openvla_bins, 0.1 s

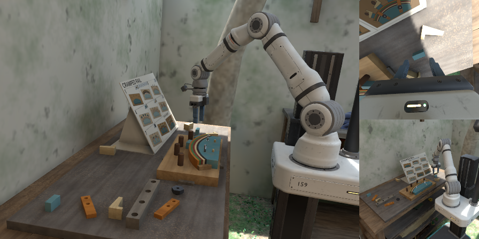R 91 1 1478, -2 98 21, 49 -17 85, 55. Base. Camera 457, 7 -97 -25

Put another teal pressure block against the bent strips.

127 131 129 130 111 126 127 128 128 128
